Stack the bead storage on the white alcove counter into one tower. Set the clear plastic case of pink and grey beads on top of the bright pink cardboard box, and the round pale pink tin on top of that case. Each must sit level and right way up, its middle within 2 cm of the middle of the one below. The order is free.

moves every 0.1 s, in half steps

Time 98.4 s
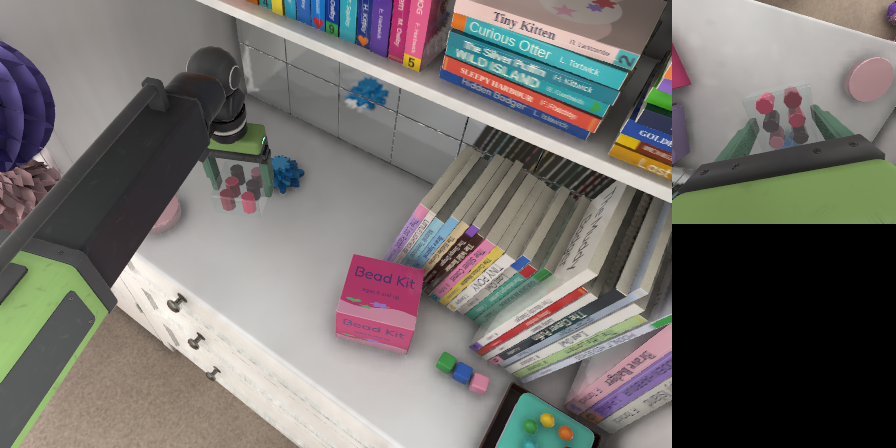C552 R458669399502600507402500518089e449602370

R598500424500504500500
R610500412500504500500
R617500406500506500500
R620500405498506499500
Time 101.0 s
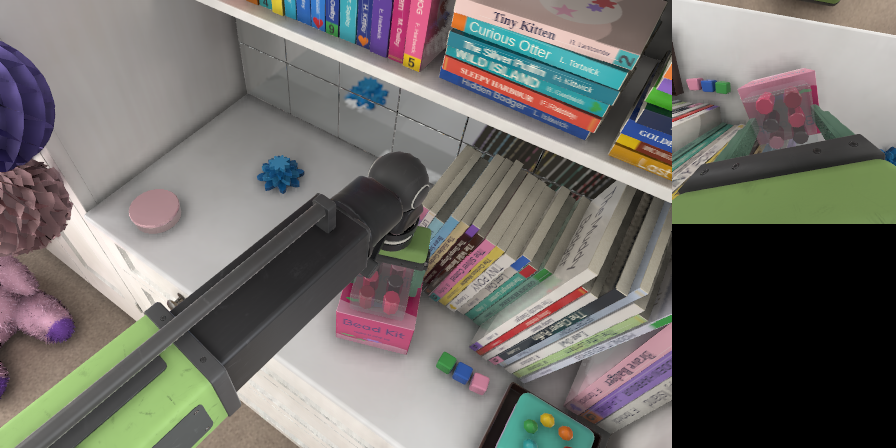C552 R520673350502600507404500526089e502606327

hold
hold
R499500502500500500521
hold
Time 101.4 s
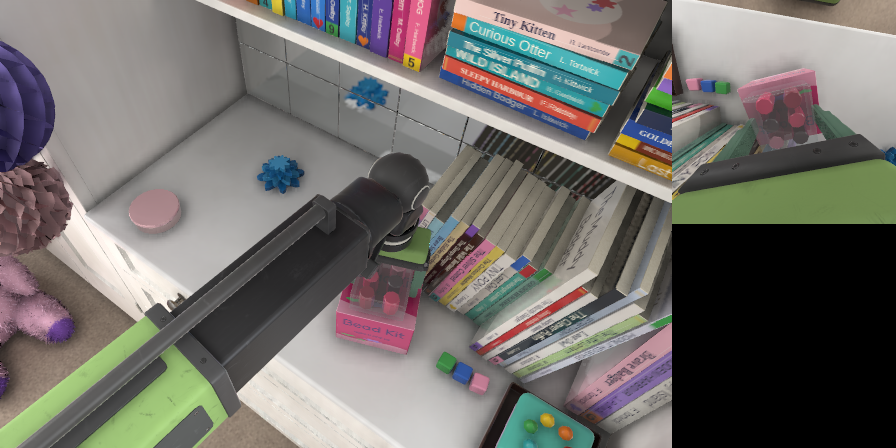C552 R520673350502600507404500526099e502606327

hold
R500500500
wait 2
R500498500
R500488500e503488499
R500470500e503472499
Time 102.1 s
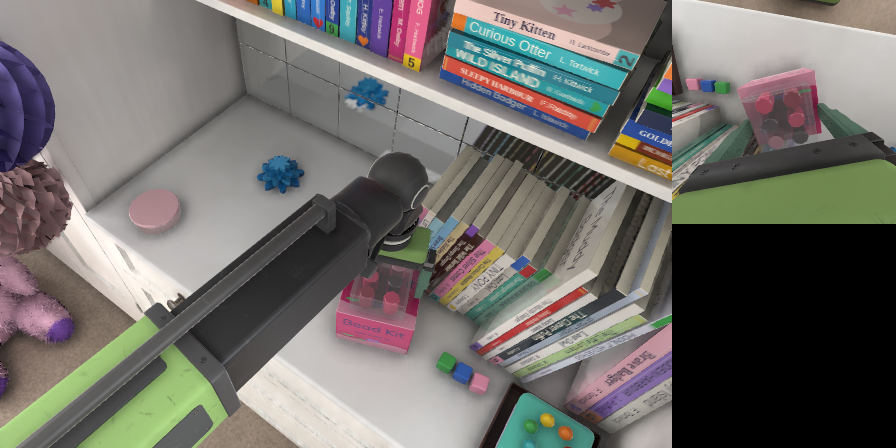C552 R520673350502600507404500526110e501606327

R500450500e501454498
R500434500e501444498
R500426500e501438498
R500424500e501438498
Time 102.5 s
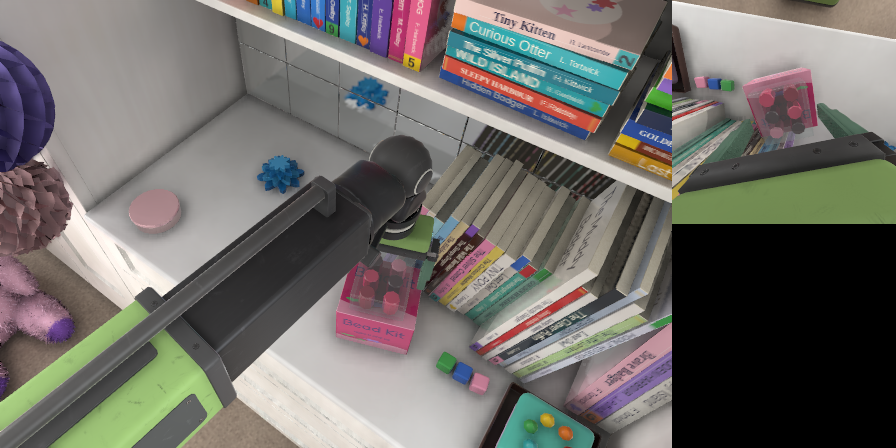C552 R520665350502600507404500526110e501598327

R500430500e501438498
R500444500e502444501
hold
R500482500
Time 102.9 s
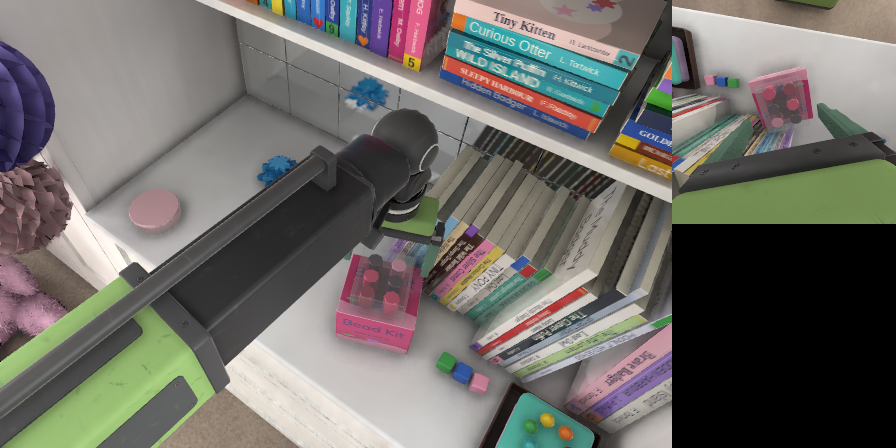C552 R520656350502600507404500526110e501589327

hold
hold
R484498515502492501500
R467498529503482499500
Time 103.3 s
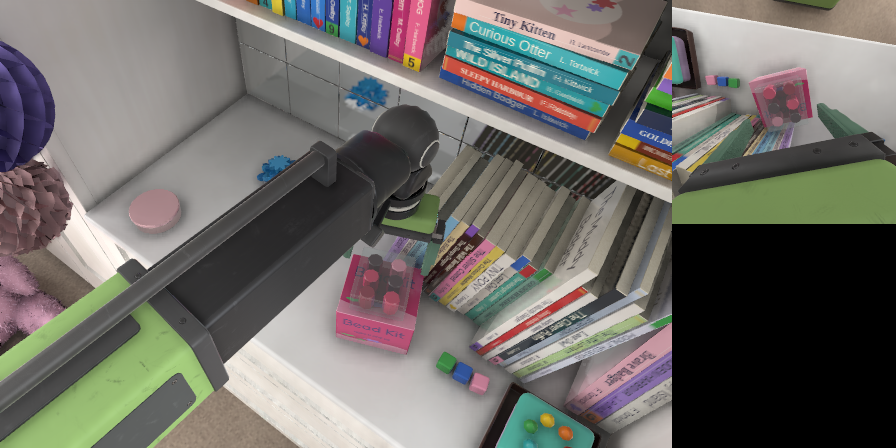C552 R519656350502600507403500526110e501589327

R439498552504470500500
R419498567507460499500
R404498575507454499500
R398498579509450500500
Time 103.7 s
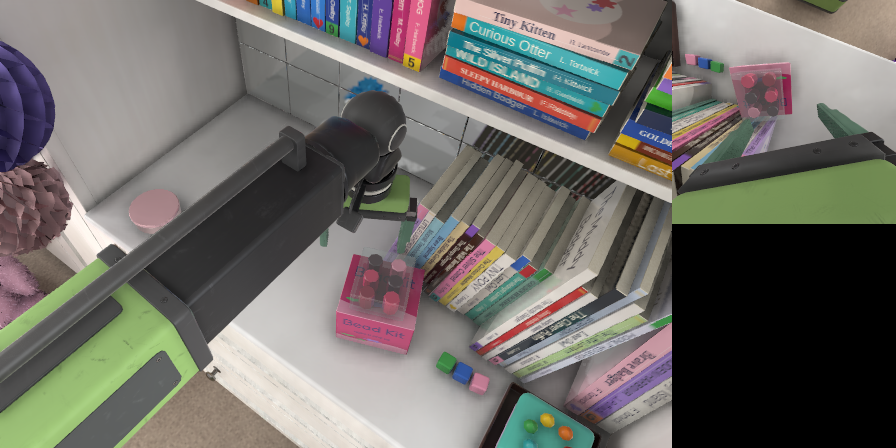C552 R509655359501600510400500507110e493588333

R394498579508450501500
R391498580508450501500
R388498579508450501500
R384498577510450502500
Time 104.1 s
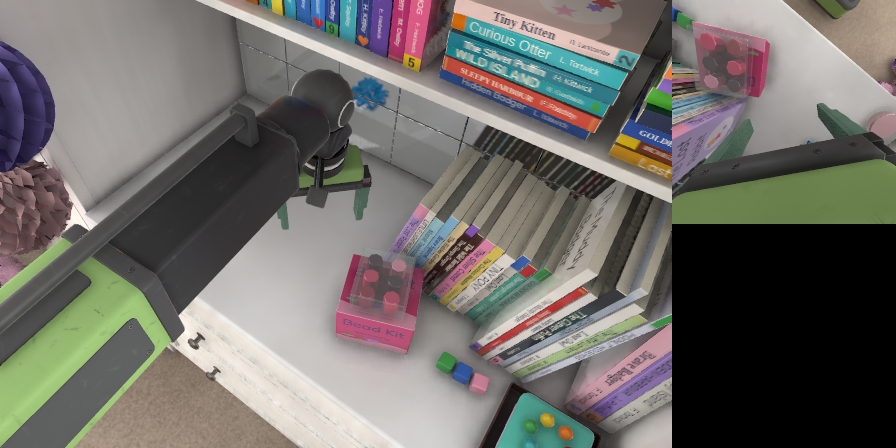C552 R492655372498599514402501480110e480588342

R383496574509450504500
R382496572509450504500
R381496569506450505500
R377496567506450505500
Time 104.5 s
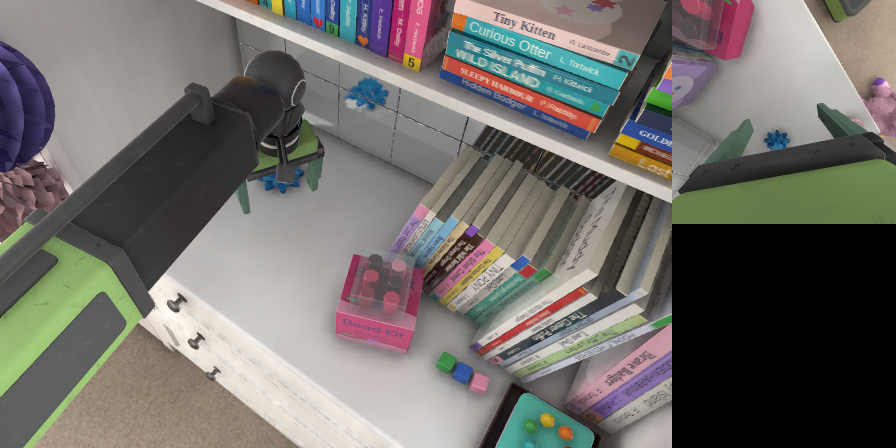C552 R476654382493598516409500458110e468588350

R376496565506450505500
R375496562508450506500
R377496558507448508500
R376494556507448508500
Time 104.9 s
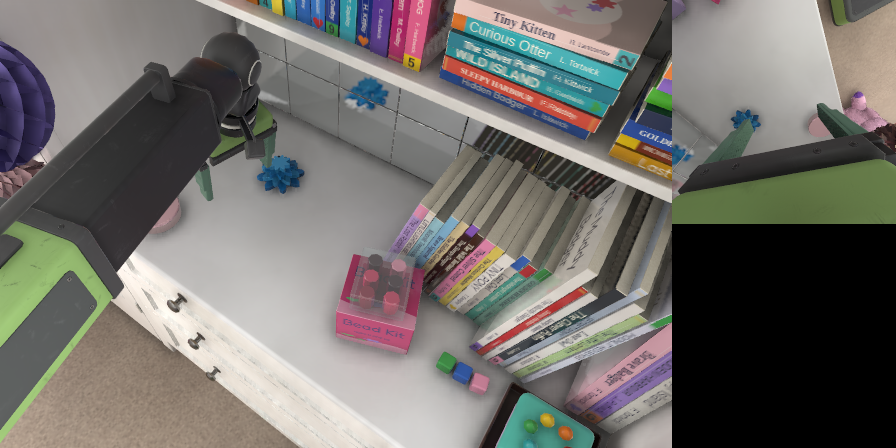C552 R455654393485597517426500432110e456589359

R375494553506450507500
R374494550506450507500
R374494546506450507500
R375494542505450509500
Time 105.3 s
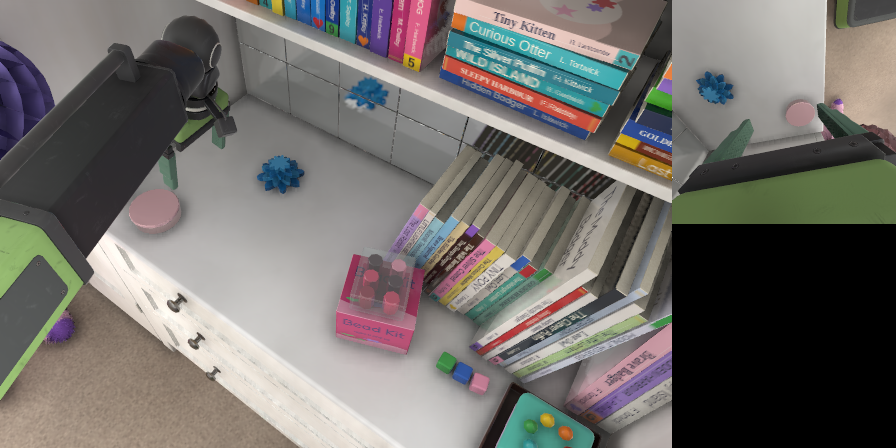C552 R438653400478597515445500417110e443589368

R376492541503450508500
R378492537503450508500
R384492533503452508500
R394494526503456508500
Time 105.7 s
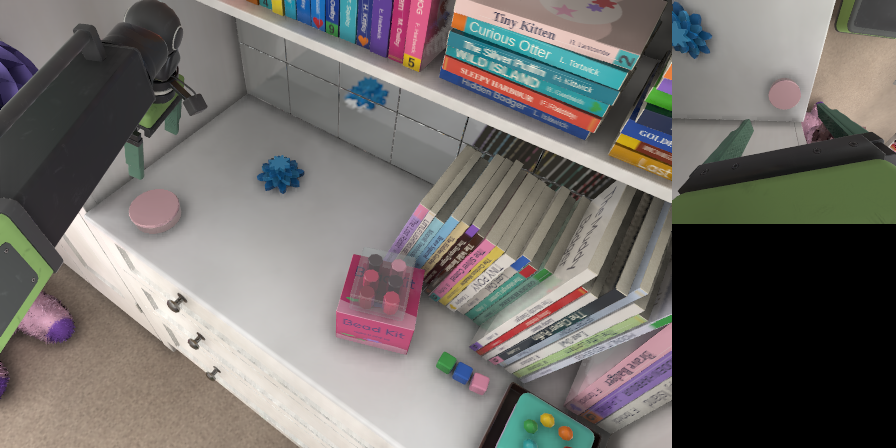C552 R416652407471595508472500404110e431588377

R413496522501462507500
R433496516501472507500
R458498510500482504500
hold
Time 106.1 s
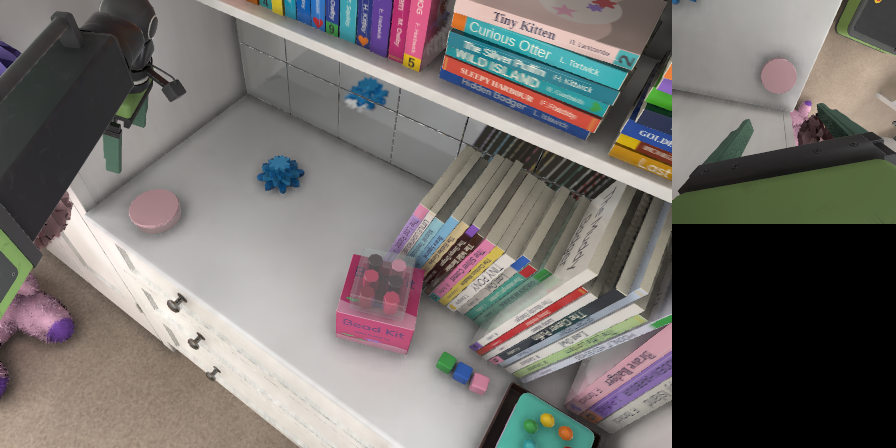C552 R405652410467594504489500401110e423589383

hold
hold
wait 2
R500502500
R500510500e500512500
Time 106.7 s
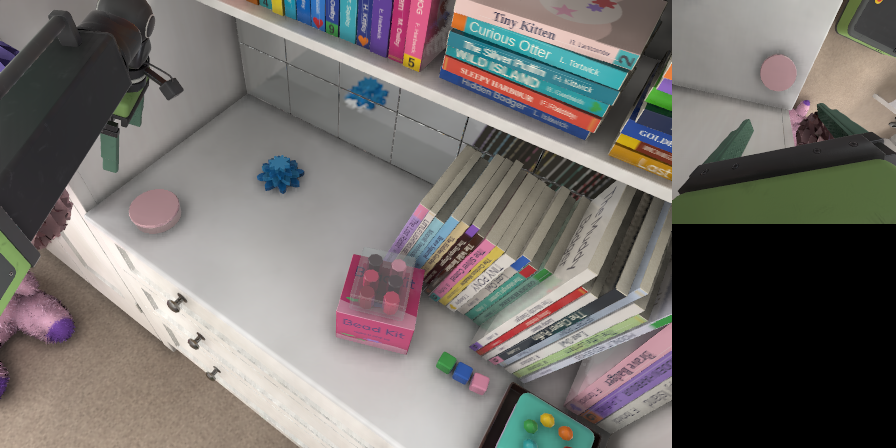C552 R403652410466594503491500400110e423589383

R500524500e500526500
R500542500e499540502
R500558500e497552501
R500572500e493560501
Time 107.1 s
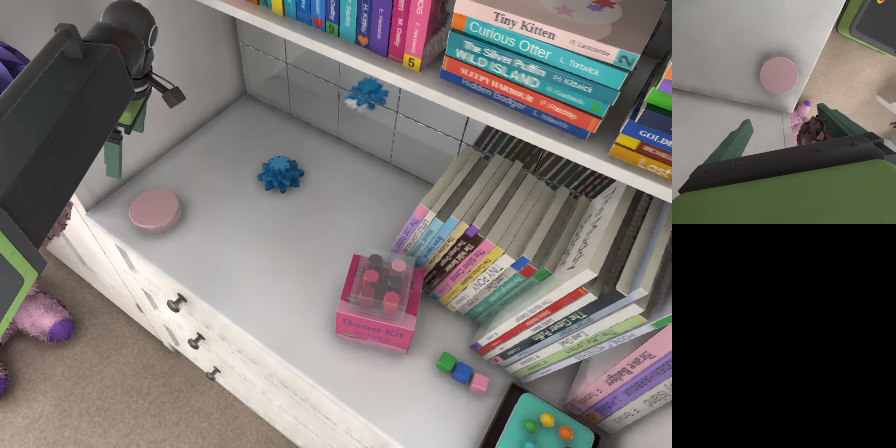C552 R403655410466594503491500400110e423594383

R500574500e493562501
R500574500e493562501
R500574500e496562500
R500572500e497562501
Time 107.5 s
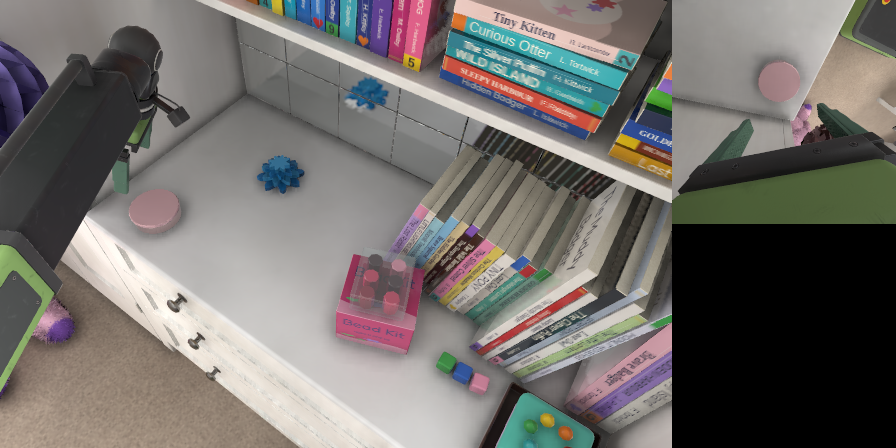C552 R403666410467595503491500400110e422604383

R500574500e497562501
R500572500e500562500
R500574500e499562502
R500572500e500562500
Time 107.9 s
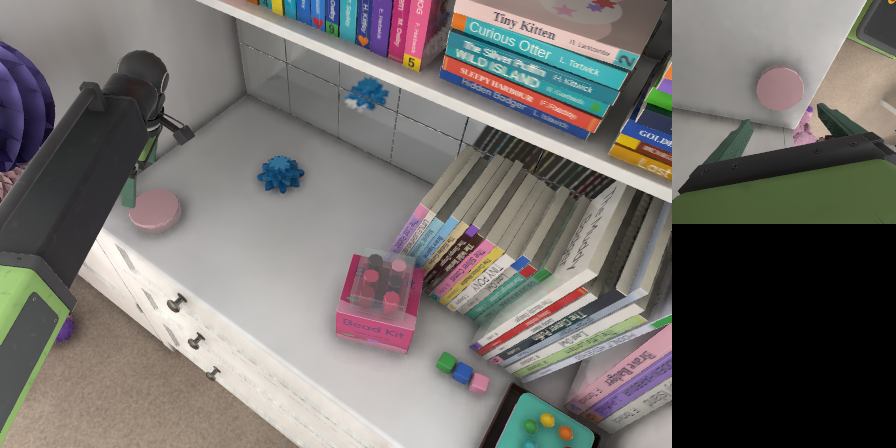C552 R403677410468595503491500400110e422614383

R500572500e499562502
R500570500e502562501
R502564501e504562500
R502552501e508556501
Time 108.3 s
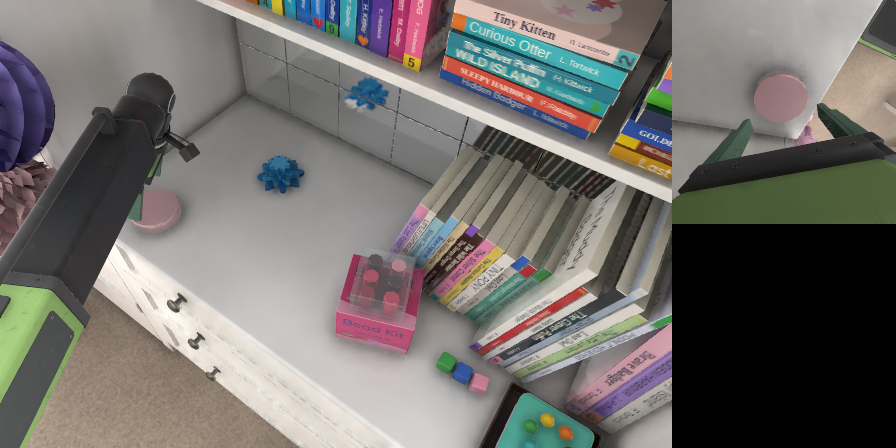C552 R403686410467595503491500400110e422624383

R500536500e506538501
hold
hold
hold
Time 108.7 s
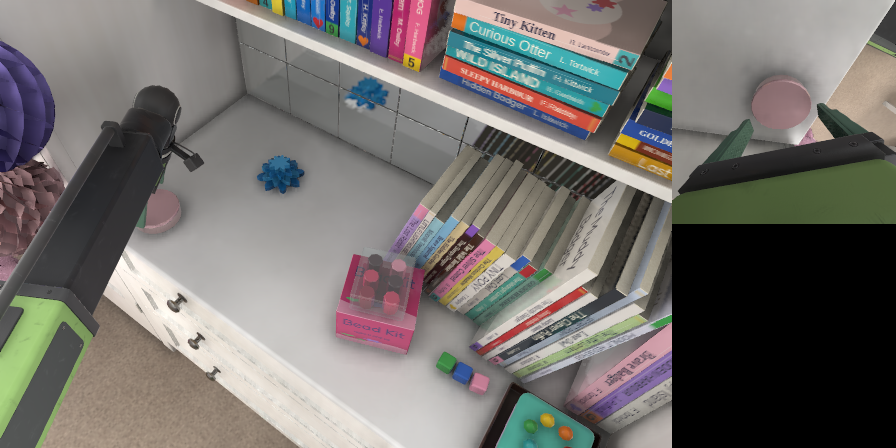C552 R403691410466594503491500400110e423628383

hold
R500502500
R500512500e502512501
R500528500e502528501
R500544500e502544501
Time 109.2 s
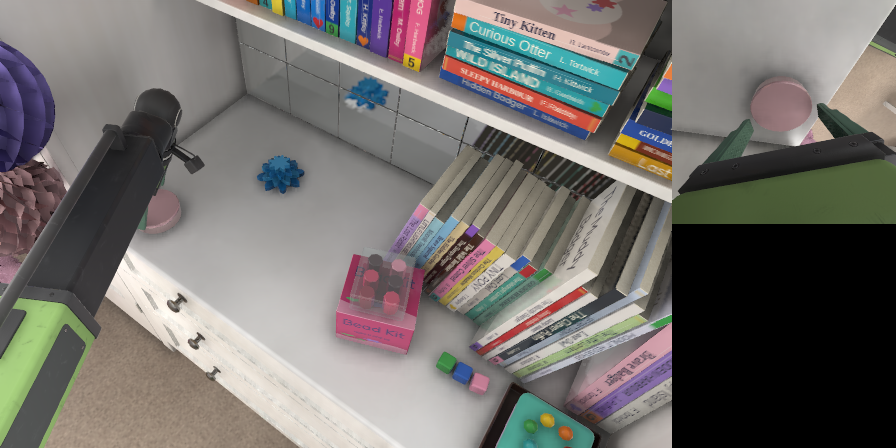C552 R403693410466594503491500400110e423630383

R500550500e502550501
R500542500e502542501
hold
hold
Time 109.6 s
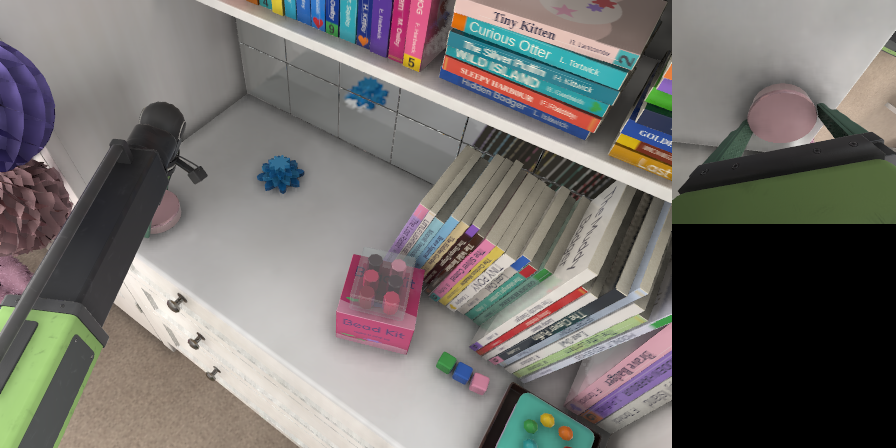C552 R403700410466594503491500400110e423637383

hold
hold
R500500500500500500478
hold
hold
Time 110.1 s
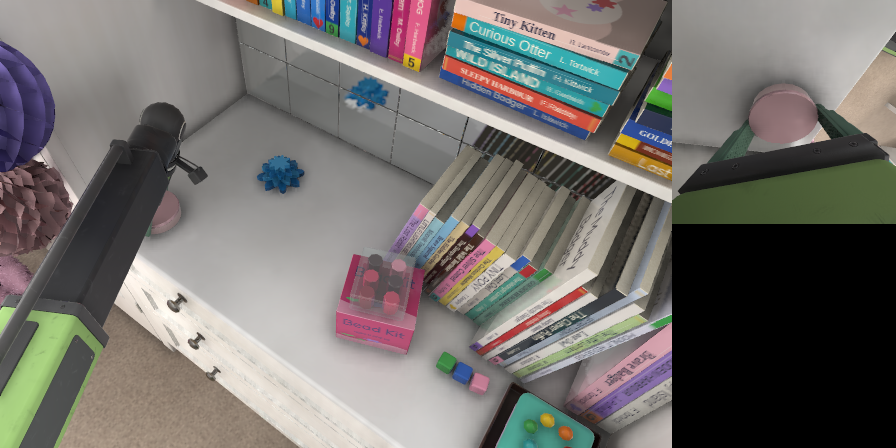C552 R403700410466594503491500400101e423637383

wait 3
R500498500
R500490500e501490503
R500478500e501478503
R500462500e501462503
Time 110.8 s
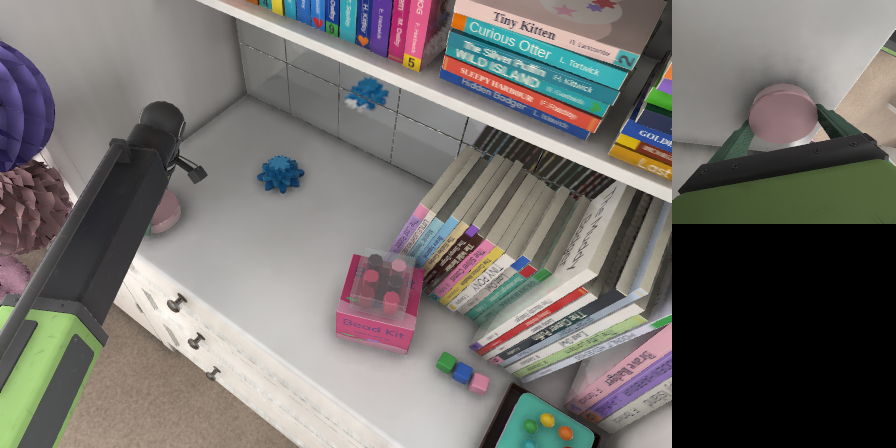C552 R403699410466594503491500400101e423636383

R502446501e504450502
R502430501e508442501
R500424500e511438500
R500424500e508438501
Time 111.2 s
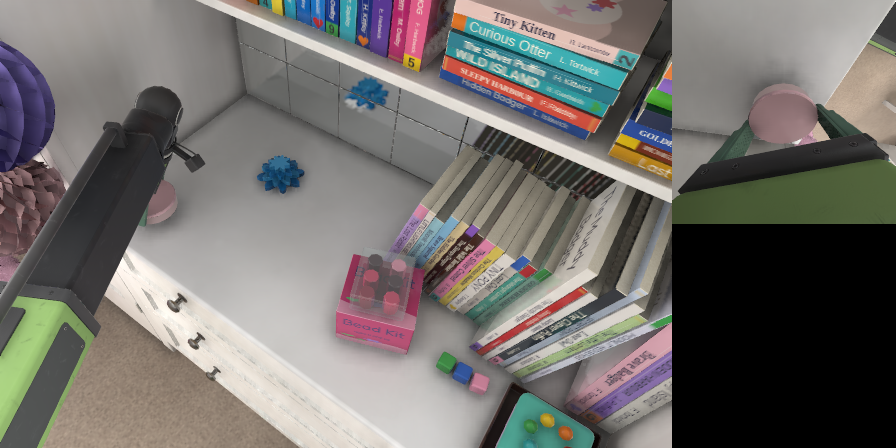C552 R403690410465594503491500400101e423627383

R500426500e504438502
R500426500e504438502
R500428500e502438501
R500426500e502438501
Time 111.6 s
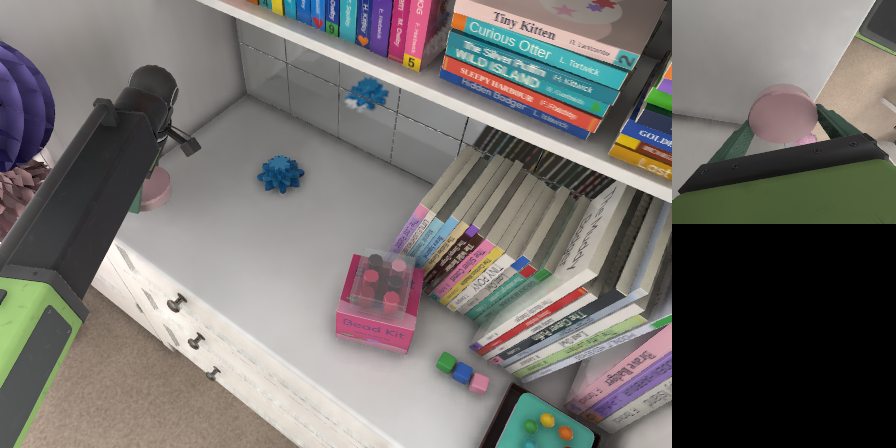C552 R403681410464593503491500400101e424617383

R500426500e502438501
R500428500e502438501
R500428500e502438501
R500426500e502438501
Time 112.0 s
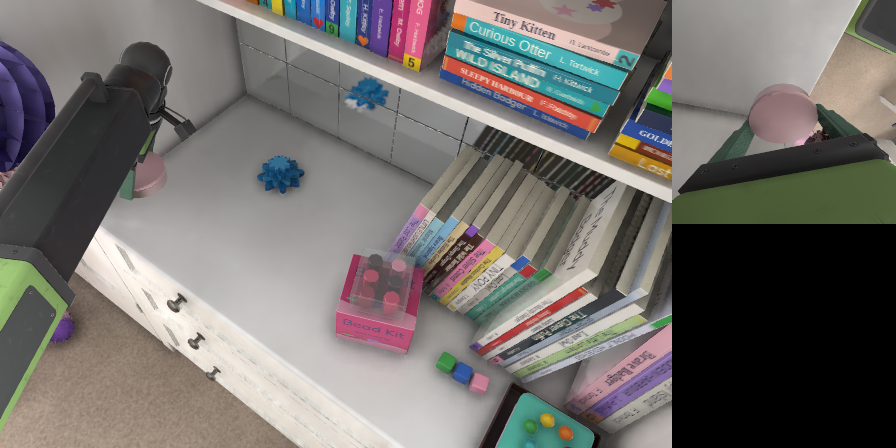C552 R403671410464593503491500400101e424607383

R500430500e499438502
R500438500e495438502
R500452500e493450501
hold
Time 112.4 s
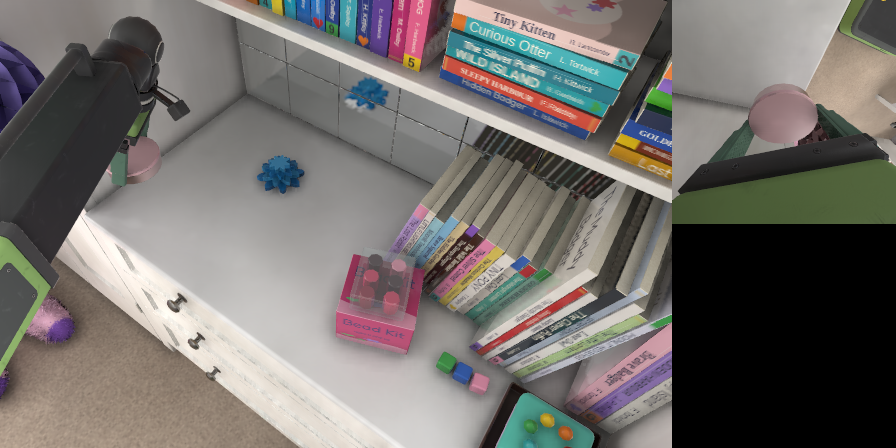C552 R403661410466594503491500400101e423598383

hold
hold
hold
R523500488500506500500
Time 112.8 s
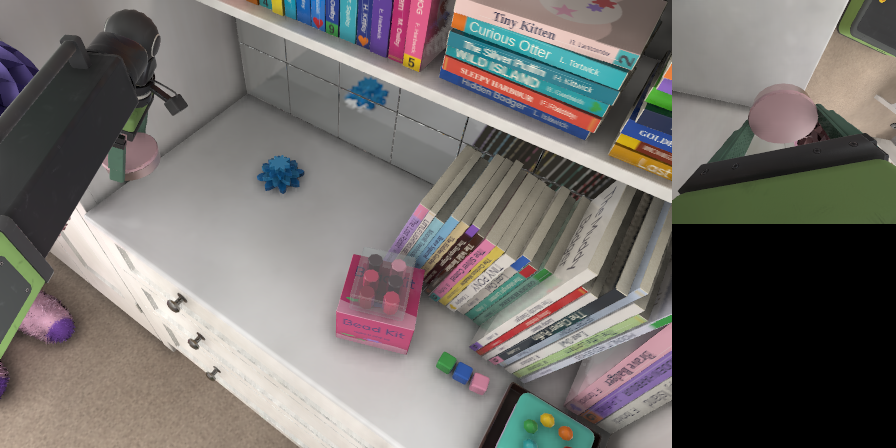C552 R403659410466594503491500400101e423596383

R548500476500514500500
R584500459500524500500
R611500445500530500500
R626500436500534500500
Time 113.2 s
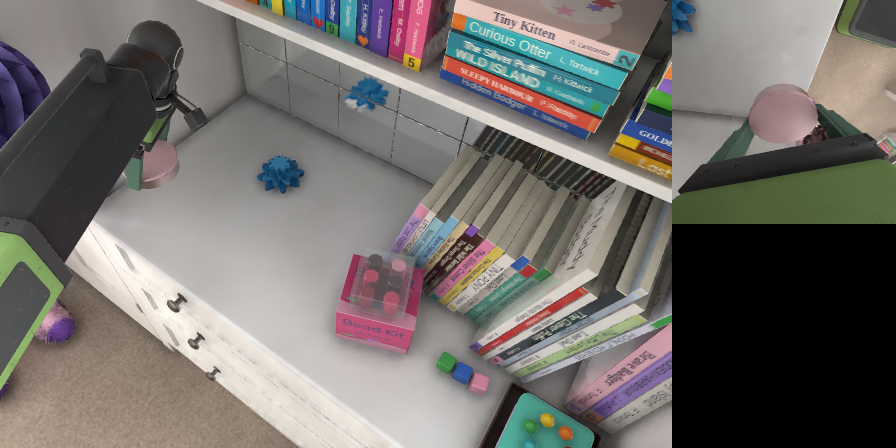C552 R416659404467594508479500402101e431596376

R634500431500536500500
R637500430498536499500
R639500431498536499500
R639500431498536499500
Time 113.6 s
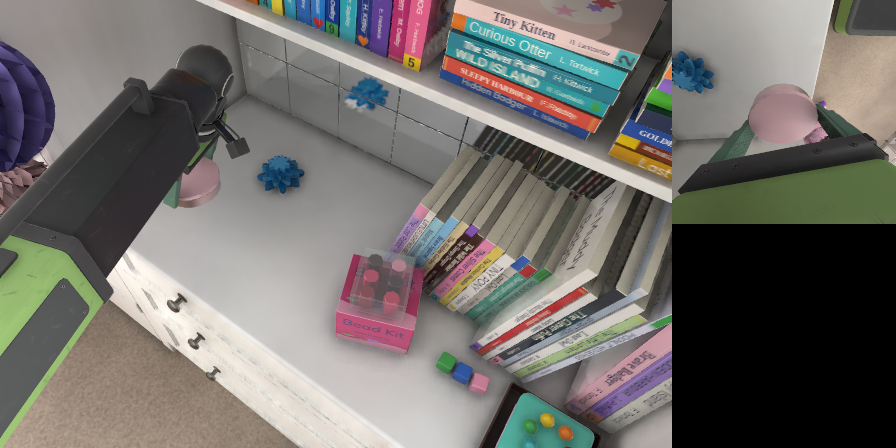C552 R437659393468594514460500408101e448596362

R639500431498538499500
R639500431501536498500
R639500431499536497500
R637502430499536497500
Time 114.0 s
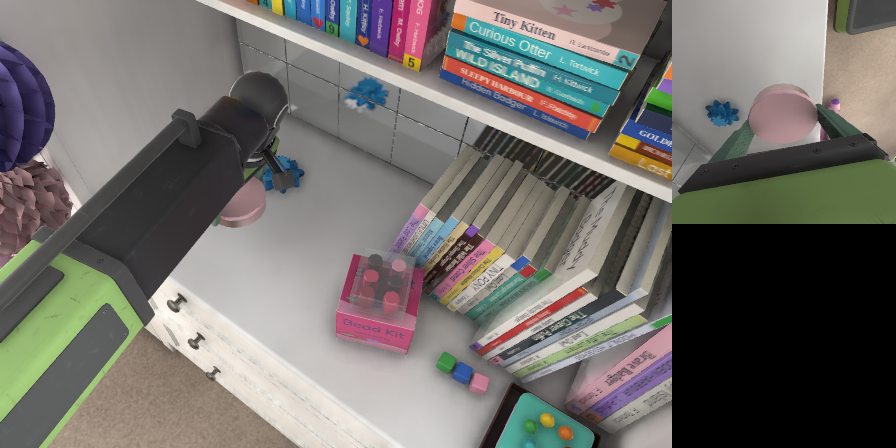C552 R456659384471594519445500417101e464596348

R637502430498536499500
R637502430500536500500
R639500431500534500500
R638500429500534500500
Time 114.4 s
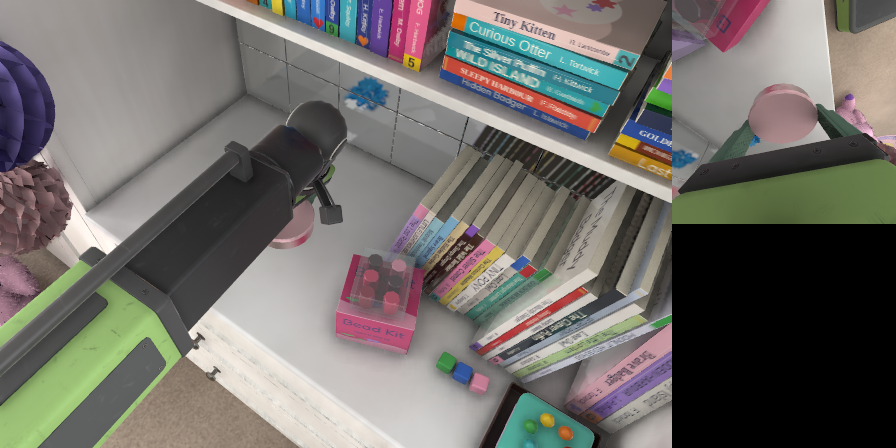C552 R477659373475594524430500429101e480596336

R638500429498534499500
R638502429498534499500
R638502429499534497500
R633500431499532497500
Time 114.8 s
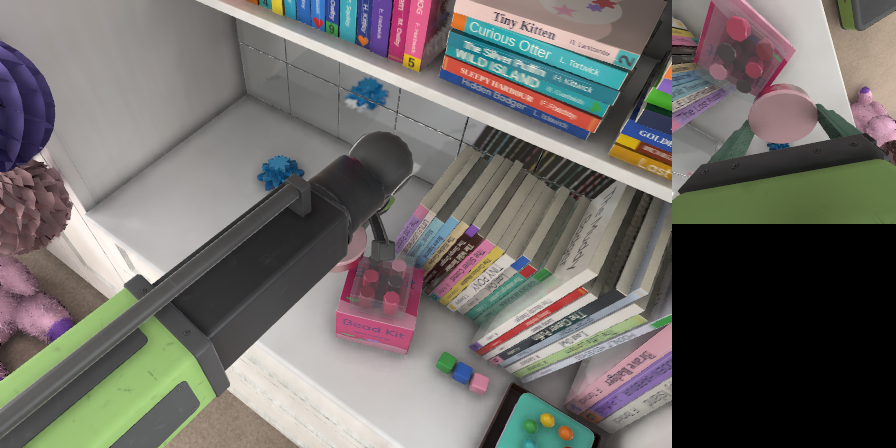C552 R499659362480594528418500443101e496596325

R622500434501530498500
R602500445500526500500
R579502457500520500500
R550502472
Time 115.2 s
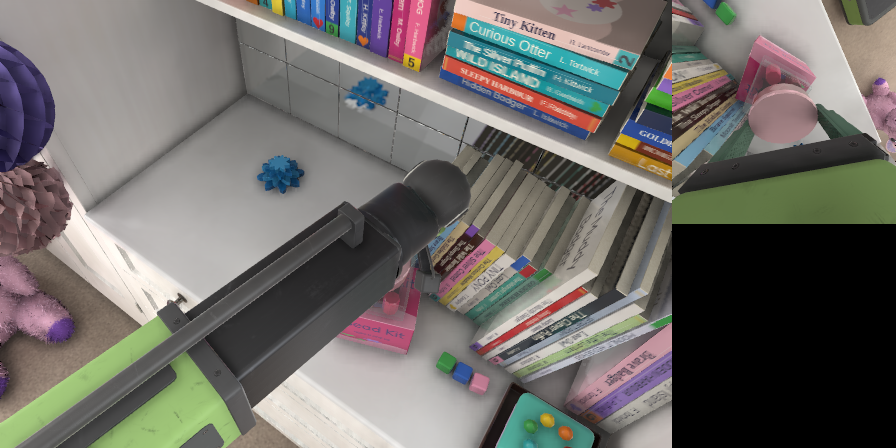C552 R516659353484594531411500455101e508596315

hold
hold
R503500499
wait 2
R500504500
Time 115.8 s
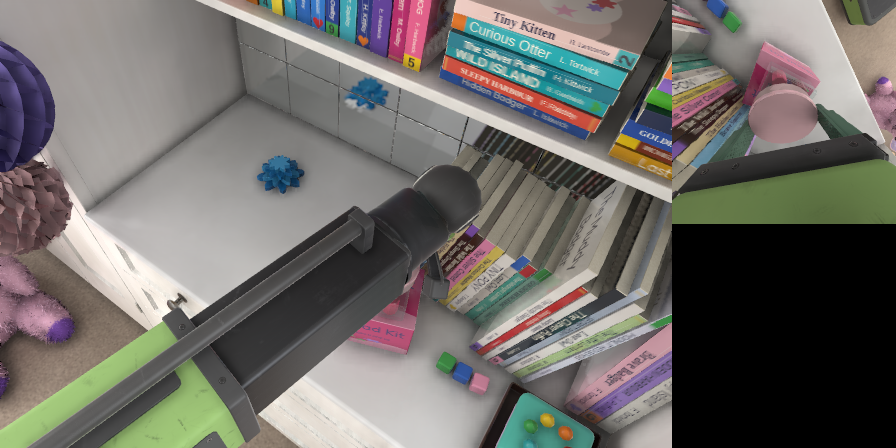C552 R519659351485594531410500457101e510596314

R500514500e498514499
R500524500e498524499
R500526500e498526499
hold
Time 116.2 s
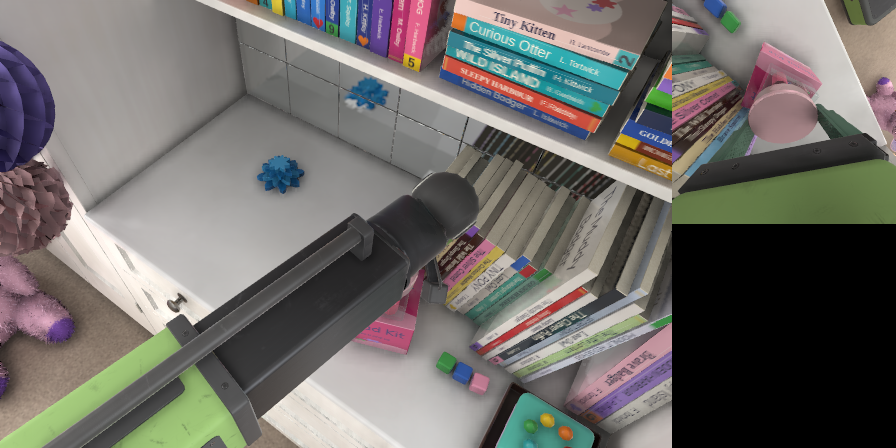C552 R519662351485594531410500457101e510599314

hold
hold
hold
hold
R500500500500502500510
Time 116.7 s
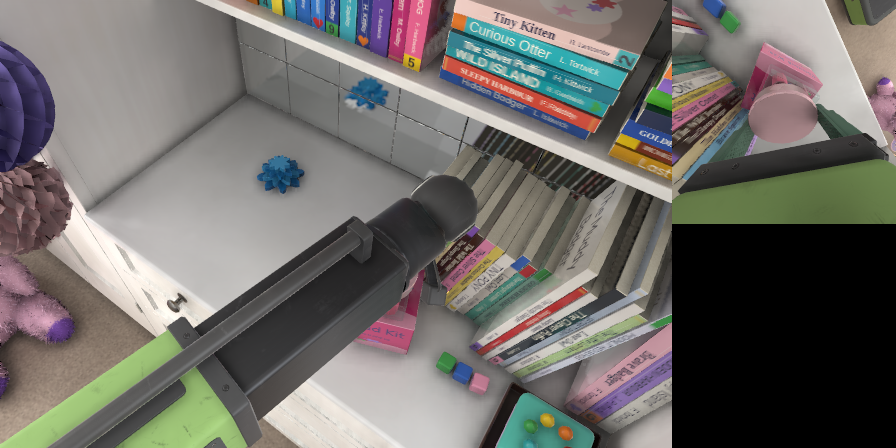C552 R519663351485594531410500457101e510600314

hold
hold
R500500500500500500500
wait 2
R510500478
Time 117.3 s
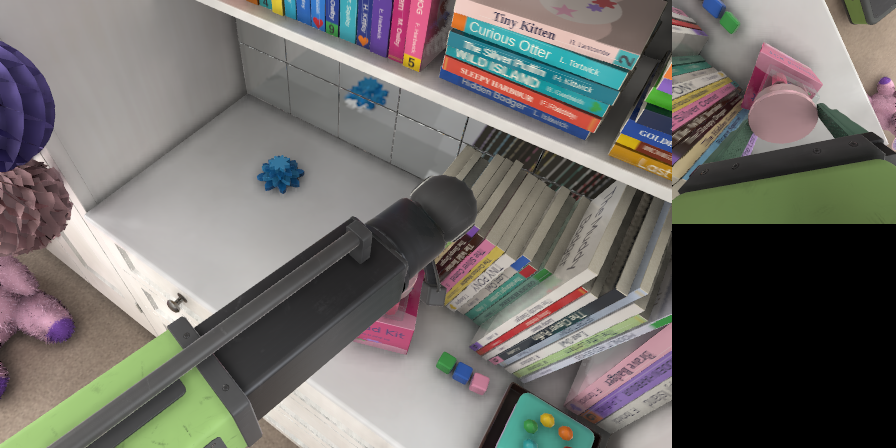C552 R519663351486594531409500458110e510600314

R521500454
R537500422
R548500399
R553500388
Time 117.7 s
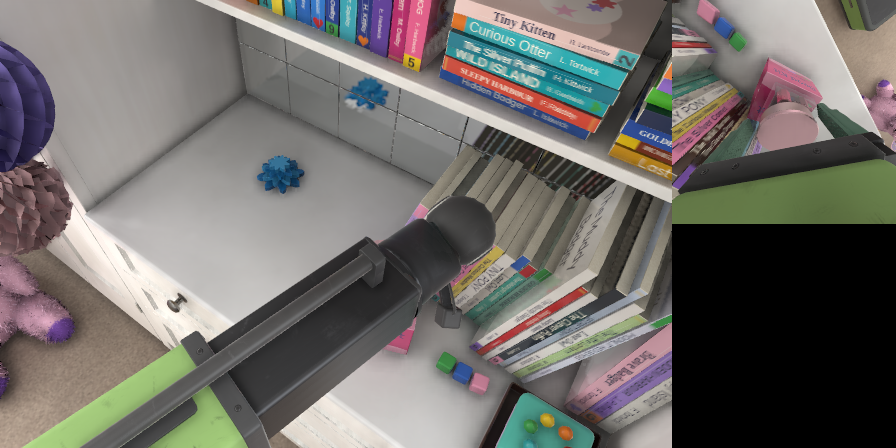C552 R522663344486594531409500458110e513600305

R551500387
R544502403
R534502425
R521502453
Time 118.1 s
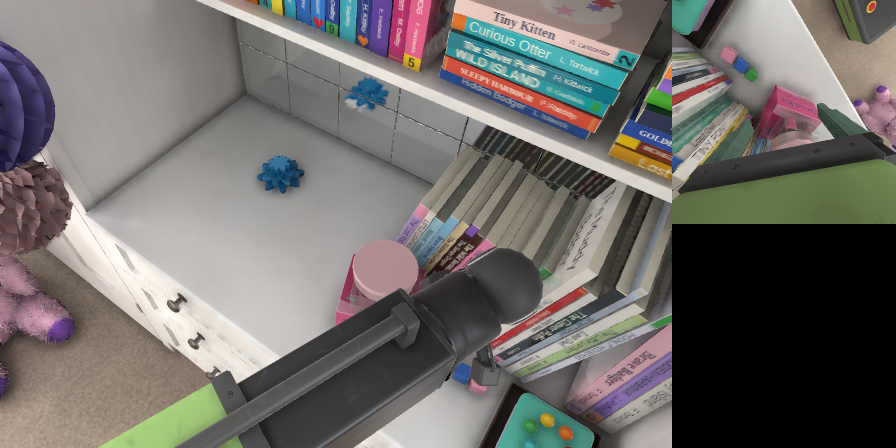C552 R530663327485594532409500458110e519600291

hold
hold
hold
hold
